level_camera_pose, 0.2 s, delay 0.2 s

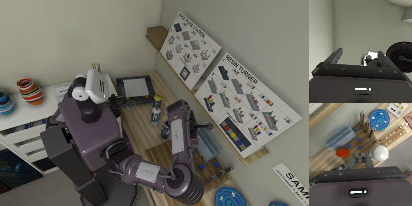R 286 791 400, 42 90 -5, -10 0 -99, 24. L -176 745 671, 0 -100 0, -95 0 -30, 110. Base. Camera 1174, 7 78 63, 100 -9 0
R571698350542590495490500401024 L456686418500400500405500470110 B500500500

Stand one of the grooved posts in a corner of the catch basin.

R571698350542590495490500401000 B518524610
